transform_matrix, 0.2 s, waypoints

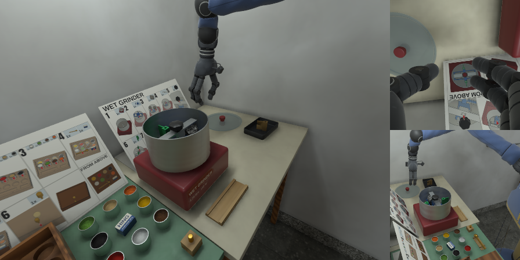R 886 -355 1010, 10 6 -99, -15 99 5, 48, tips 0 -36 176, 15 34 178, -15 35 178. Base. Camera 233 76 1303, 75 -42 -51, -53 -84 -9
matrix: -0.984 -0.148 0.101 0.886 -0.142 0.988 0.063 -0.355 -0.109 0.047 -0.993 1.010; gripper: 0.048; thumb: 0.000 -0.036 0.176; index: 0.015 0.034 0.178; middle: -0.015 0.035 0.178
base: 0.000 0.000 0.000

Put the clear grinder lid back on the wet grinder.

matrix: -0.987 -0.144 0.071 0.909 -0.142 0.989 0.032 -0.406 -0.075 0.022 -0.997 0.971; index: 0.015 0.035 0.178
